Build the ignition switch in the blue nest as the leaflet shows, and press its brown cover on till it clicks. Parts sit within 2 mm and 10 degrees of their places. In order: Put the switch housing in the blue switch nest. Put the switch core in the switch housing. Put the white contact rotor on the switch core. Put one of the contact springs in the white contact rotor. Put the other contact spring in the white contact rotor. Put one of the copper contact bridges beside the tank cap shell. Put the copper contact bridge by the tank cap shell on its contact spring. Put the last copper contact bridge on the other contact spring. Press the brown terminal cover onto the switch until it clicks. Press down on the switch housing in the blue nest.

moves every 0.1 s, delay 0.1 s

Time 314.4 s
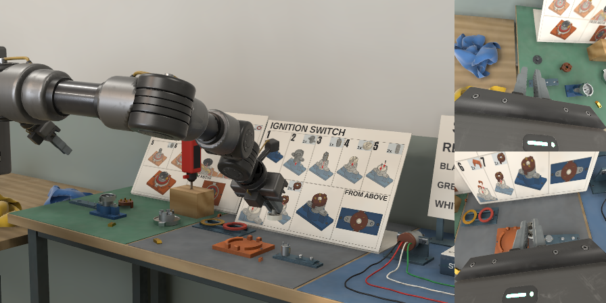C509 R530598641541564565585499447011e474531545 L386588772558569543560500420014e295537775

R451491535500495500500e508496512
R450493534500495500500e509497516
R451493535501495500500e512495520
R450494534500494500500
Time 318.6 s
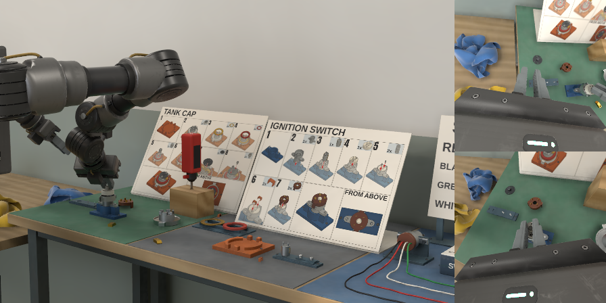C509 R422604730514564576598500482011e465525657 L386588772558569543560500420014e295536775

R500505500
R500506499
R500506499
R500506499
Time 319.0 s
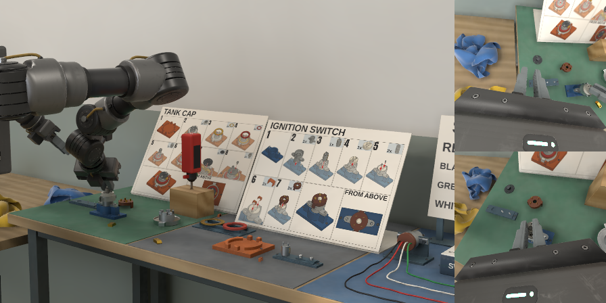C509 R422606730514564576598500482011e465526657 L386588772558569543560500420014e295536775

R500505500
R500503500
hold
hold
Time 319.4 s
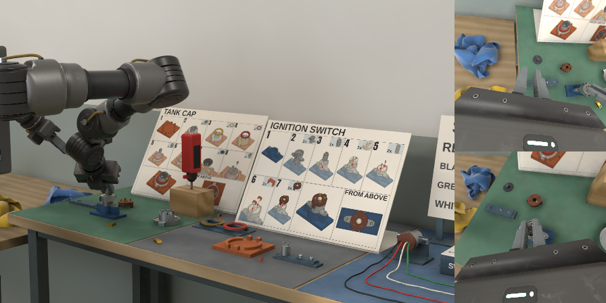C509 R422608730514564576598500482011e466528657 L386588772558569543560500420014e295536775

R500500500499500500510
hold
hold
hold
hold
